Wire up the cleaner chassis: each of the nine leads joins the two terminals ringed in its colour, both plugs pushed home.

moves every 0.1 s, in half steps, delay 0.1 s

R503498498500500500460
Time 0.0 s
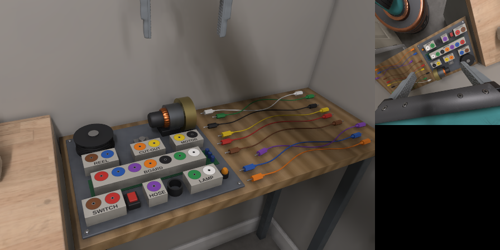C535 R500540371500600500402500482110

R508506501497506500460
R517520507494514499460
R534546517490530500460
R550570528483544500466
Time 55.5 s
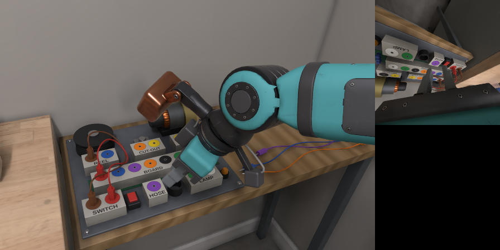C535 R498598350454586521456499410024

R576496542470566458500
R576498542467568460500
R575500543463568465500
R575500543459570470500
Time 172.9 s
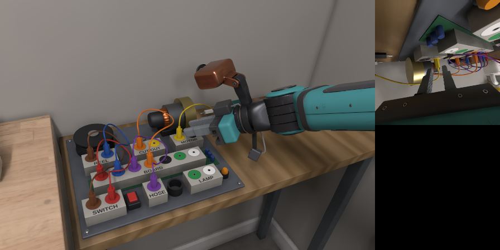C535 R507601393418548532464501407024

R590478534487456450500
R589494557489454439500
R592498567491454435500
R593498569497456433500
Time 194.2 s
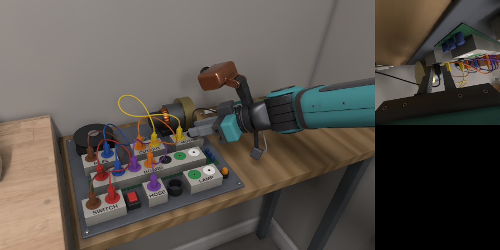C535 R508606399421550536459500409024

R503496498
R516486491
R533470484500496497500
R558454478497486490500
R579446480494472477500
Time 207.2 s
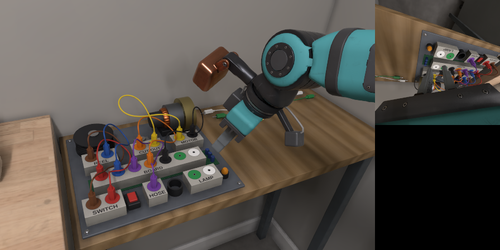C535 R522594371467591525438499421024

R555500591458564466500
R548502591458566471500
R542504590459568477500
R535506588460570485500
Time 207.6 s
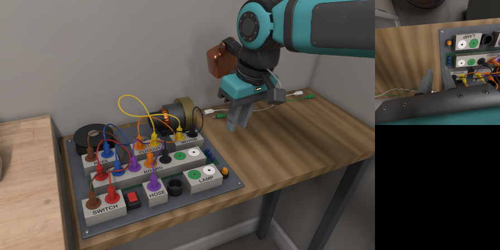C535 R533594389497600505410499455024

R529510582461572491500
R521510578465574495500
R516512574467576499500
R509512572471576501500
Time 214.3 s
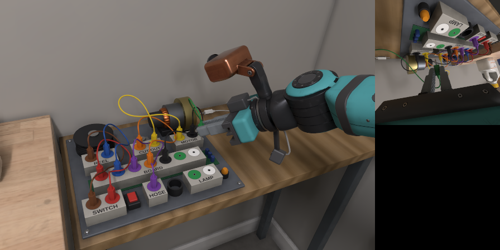C535 R510593378424553538456500410013

R457534498506498508500
R469528498
R483522497
R490516497
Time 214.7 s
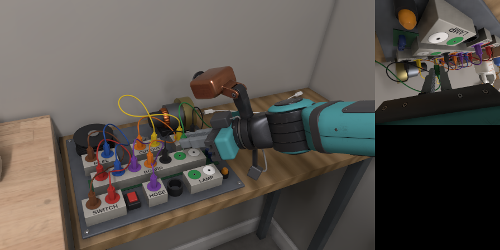C535 R501600379419546537459501409013

hold
R499502498
R502498499
hold
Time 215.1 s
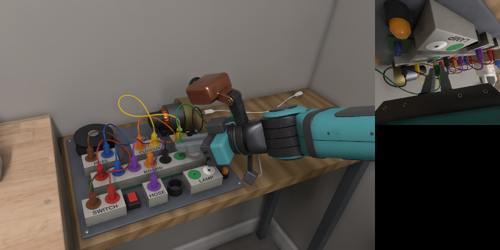C535 R500603378419546537459501409013

hold
hold
hold
hold
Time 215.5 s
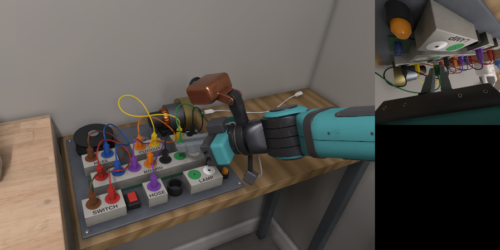C535 R500603379419546537459501409013

R502500499
R502504499
R502508499
R500510497
R500510497
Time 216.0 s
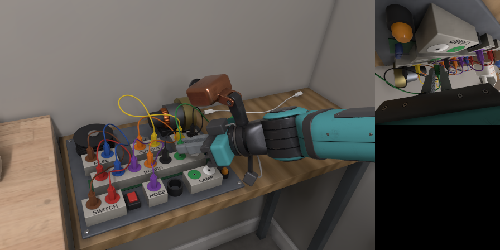C535 R500604379419546537459501409013

hold
hold
hold
R500512500
R500520500
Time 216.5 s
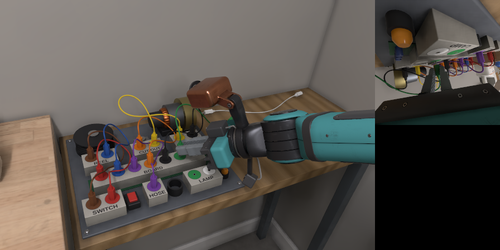C535 R500604378419545537459501409013

R500528500
R502528499500500500500
hold
hold
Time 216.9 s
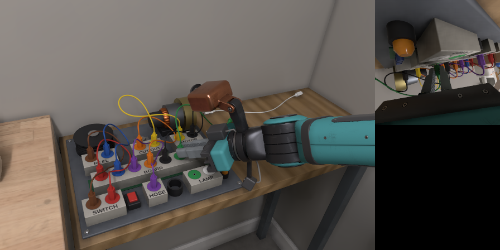C535 R500607378418544537459501409013

R500510497
R500502497
R500498497
R500494497
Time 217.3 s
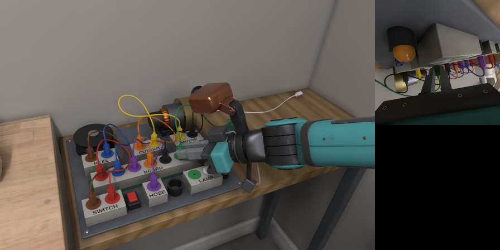C535 R500607379418544537459501409013

hold
hold
R502494499
hold
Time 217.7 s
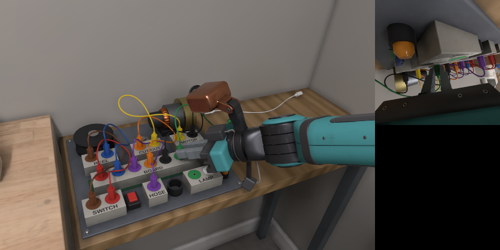C535 R500607379419546537459500409013

hold
R502494499500500500511
hold
hold
hold
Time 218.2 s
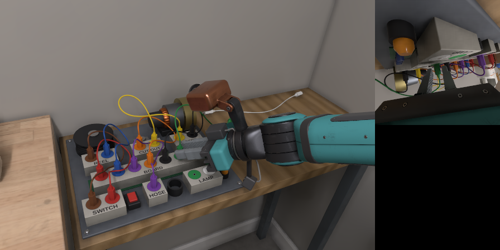C535 R500606379419546537459500409024

R508492494
R524480488500498500500
R542464480499488496500
R561452476497474490500
R570454485494460477500
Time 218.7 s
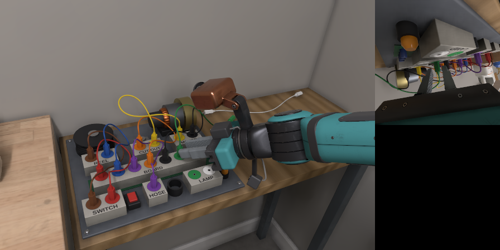C535 R503604377419546535460500408024

R567468511492450464500
R559484542490444451500
R555494567494442443500
R554498577499442440500
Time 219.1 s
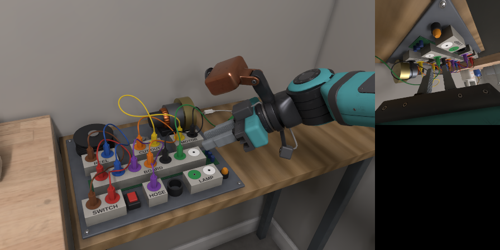C535 R516598379424565508491502400024

R552498581503444439500
R552498583509444440500
R550498585514446441500
R547498584520446442500
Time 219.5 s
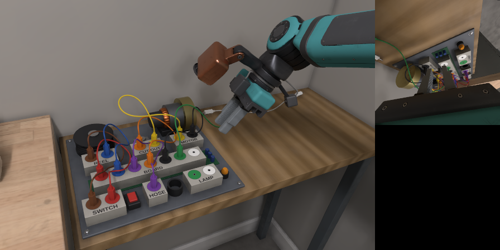C535 R524598391449586490521501402024

R546498582525446443500
R545500581531446444500
R543502578535446446500
R539502573541448447500
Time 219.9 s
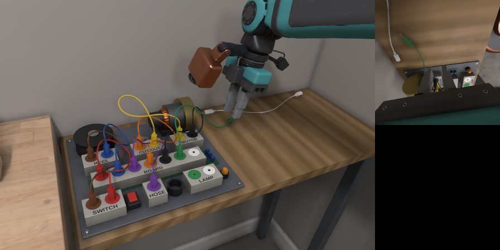C535 R532598406485599492552501415024

R536504568546450450500
R532506558546454455500
R526510547544460462500
R519512538538468471500
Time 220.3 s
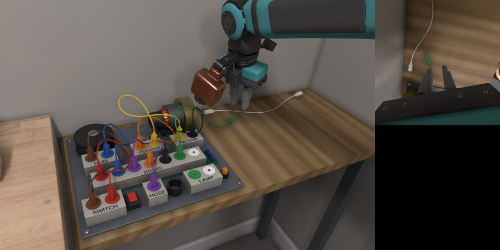C535 R539599418514598517575501434024

R511516526528478480500
R505516514519486489500
hold
hold
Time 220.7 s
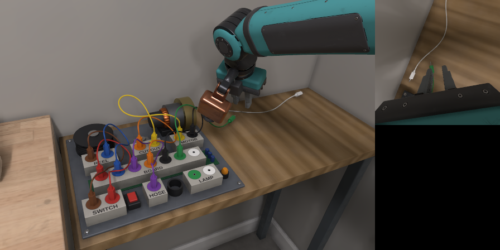C535 R542602424524590537585500447024

hold
R498506501498492501507
R494514502498482501500
R488524504496472501500
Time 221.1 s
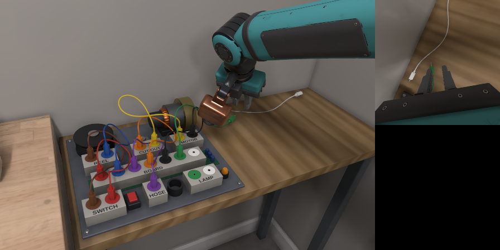C535 R542602424523589539586500449025

R482528506497466502500
R481536508496464501500
R483540510497464502500
R489544513497474502500
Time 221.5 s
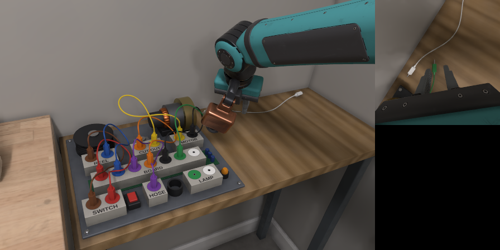C535 R539608425515590541594500465031

R496542515498484501500
R502536513
R504524509
R502512503
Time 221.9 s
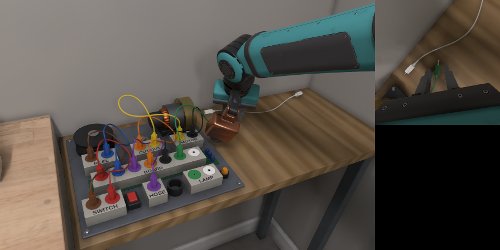C535 R538616428510591541597500477031

hold
hold
hold
R502496499500500500469
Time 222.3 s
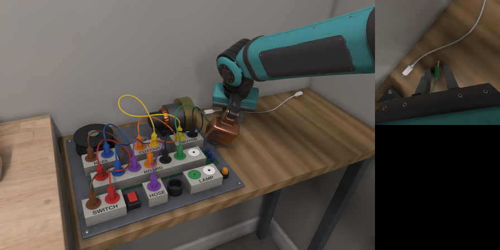C535 R538617428510591541597500477031

hold
hold
R502498499
hold
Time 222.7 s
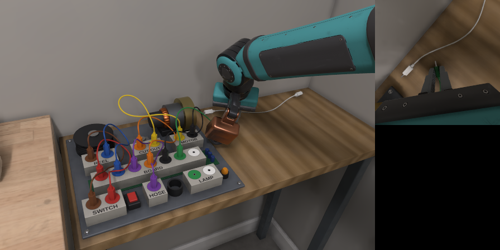C535 R538617429510591541597500477013

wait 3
R500478497497502502500
R500454493491506504500
R499424481471514508500
R495408469452522515500
R490412455439532521500
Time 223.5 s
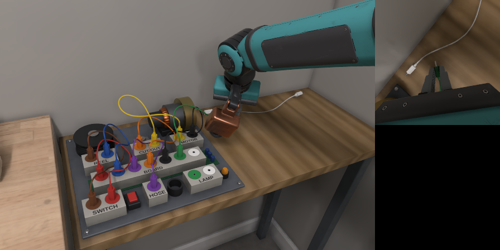C535 R538611427509593535597500474013

R487426443435538526500
R485446430438546530500
R482462422442550532500
R481476415447554535500
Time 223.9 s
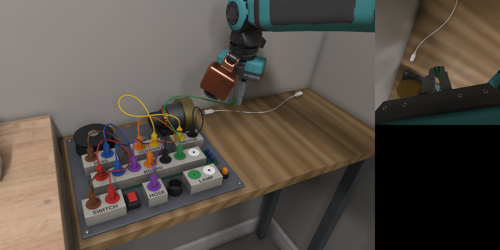C535 R536598419499600499589501454013

R480486409452558539500
R480492406459560542500
R477494406464562543500
R477494406470564544500
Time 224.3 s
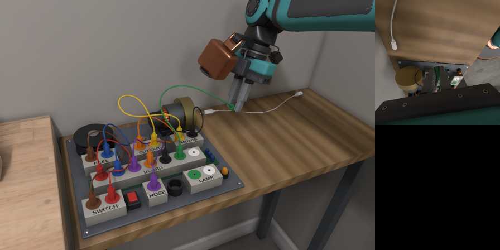C535 R532595404472593475568501426013

R478494407475566545500
R480494409481568543500
R481492411487570541500
R480490413492572537500
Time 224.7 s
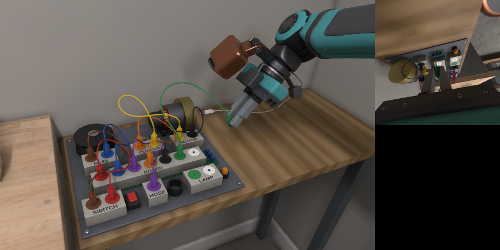C535 R527594386436575481529500404013

R480490416498574536500
R476492419503574532500
R471498425505572531500
R459510439508560529500
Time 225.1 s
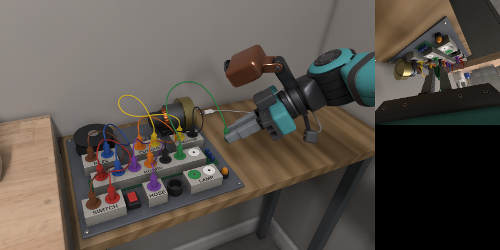C535 R523593372420559512485500401013

R448524454509546526500
R443534472508526519500
R446538487505512514500
R455536495
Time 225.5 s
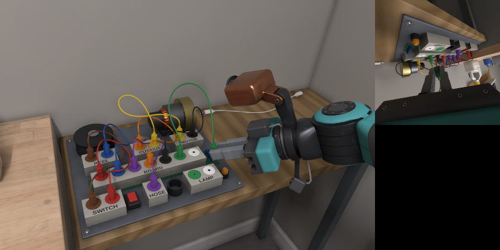C535 R516596364419547535460500408013

R466532497502500503500
R479524498
R490516497
hold
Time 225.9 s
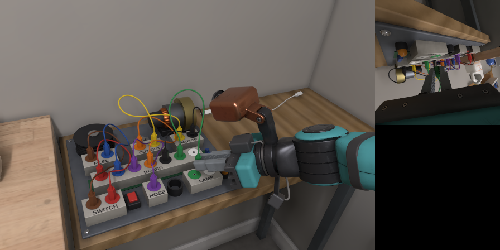C535 R509602364418544537459500409013

hold
hold
hold
hold
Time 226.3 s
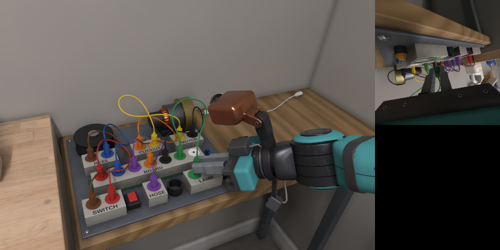C535 R509603364418543537459500409013

R497500500
R496502501
hold
hold
R500502497
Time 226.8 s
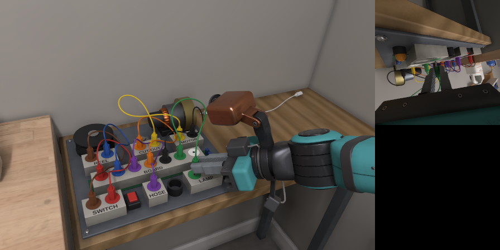C535 R508604364418544537459500409013

R500506497
R500510497
R500510497
R500508497
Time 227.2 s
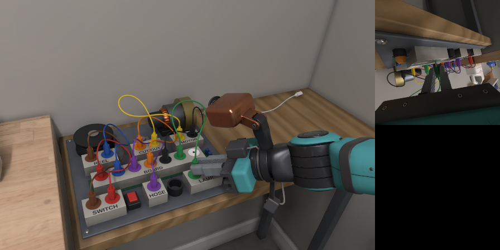C535 R508605364418544537459500409013

hold
hold
hold
hold
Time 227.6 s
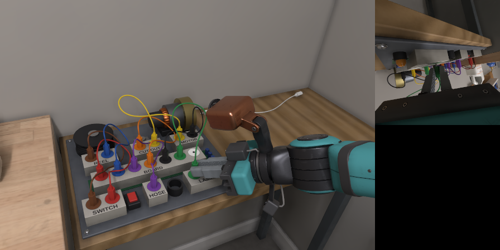C535 R508606364418543537459500409013

R500508500
R500516500
R500520500
R499518498
R499514498499500498500
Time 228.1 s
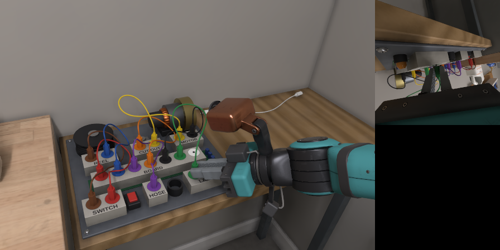C535 R508607364417542537459500409013

hold
R499506498
R499504498
R499500498
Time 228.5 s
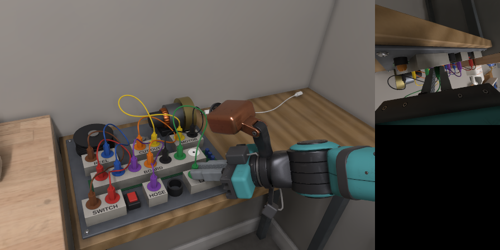C535 R508608364417542537459500409013

R499496498
hold
hold
hold
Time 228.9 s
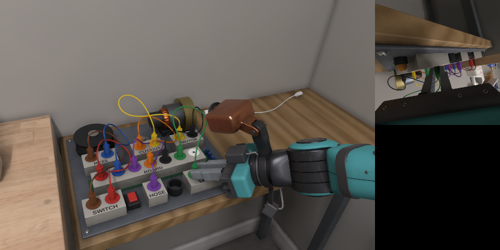C535 R508608364418543537459500409013

hold
R499496498500500500511
hold
hold
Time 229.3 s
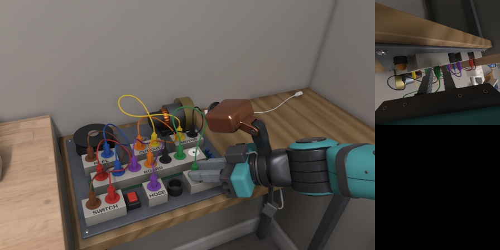C535 R508608364418543537459500409024

R502498499
R509492496
R525480490499500498500
R537466483497502492500
R548454481492502481500
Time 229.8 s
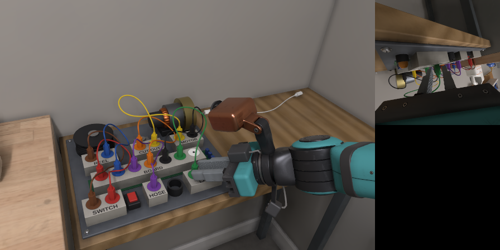C535 R510606363418544536459499409024

R550450484489504474500
R550452491485508469500
R542464507482516464500
R531474522481524462500
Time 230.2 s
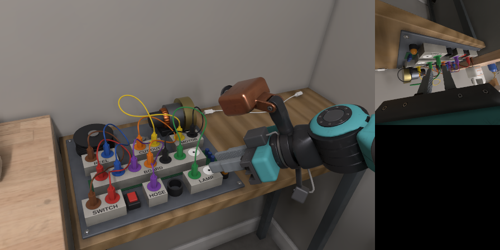C535 R518598361427558535457499410024

R524480537478530462500
R520484549475538461500
R522488558472546461500
R520492569469554463500
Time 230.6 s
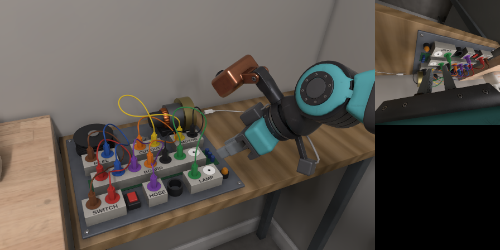C535 R523595367449578536441499420024

R520494577466558466500
R518496580462562468500
R517498583459564470500
R515500583457566474500
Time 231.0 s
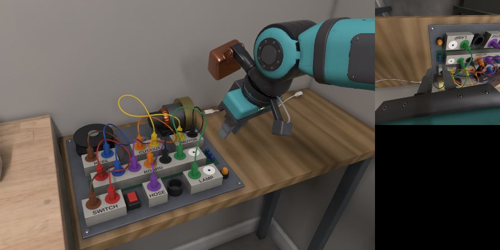C535 R526594381479593530416499445024

R515500583454566481500
R512502580455566485500
R511502578457568491500
R509504575458568496500
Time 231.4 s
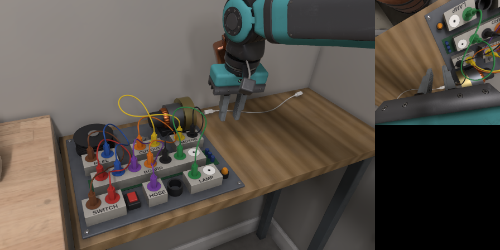C535 R528594397499600505401499488024

R509504572461570501500
R507506569463572504500
R506506564467572509500
R504508561471574511500
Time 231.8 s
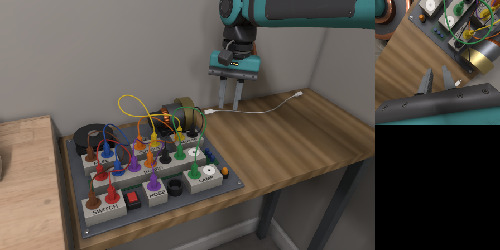C535 R529595410494598483405500532024

R503508557475574513500
R501510553479576515500
R499510550483576514500
R498514546488578514500
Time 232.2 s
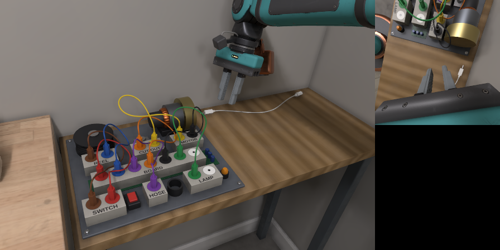C535 R529597419478595476426500567024

R496514542490578514500
R496514540493580515500
R493514539496580515500
R495518538498580514500
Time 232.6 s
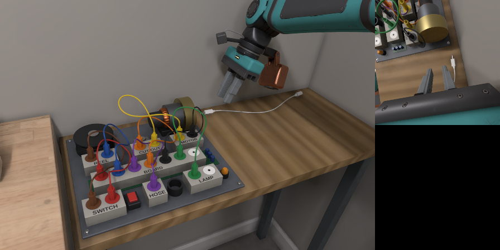C535 R528600427459590487471501596024

R495520538500578514500
R495522535501572512500
R495522531503562510500
R498522521501546509500
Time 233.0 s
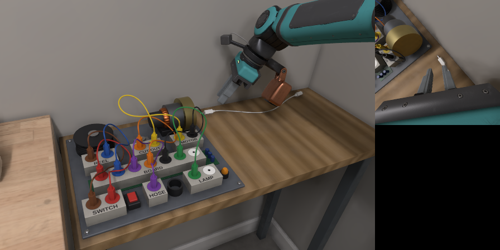C535 R527604433451587505511500599024

R499520513502530506500
R500514507
hold
hold
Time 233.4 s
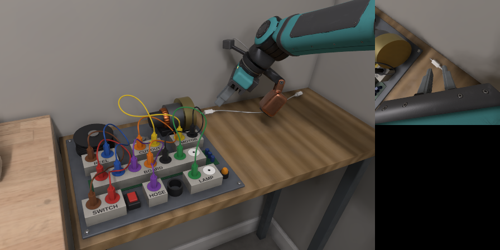C535 R527608436450585515529500596024

hold
R503480498500490497495
R509462499500478493500
R530444504498462484500
R556442509496450473500
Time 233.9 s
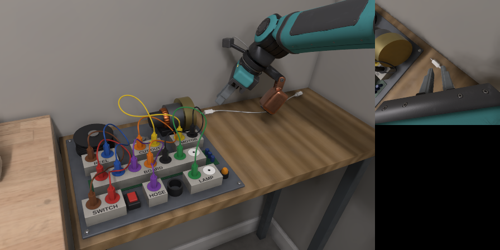C535 R528605436451586512524500597019

R583464517497450458500
R596496520498456450500
R580530516502470447500
R553550509503482456500
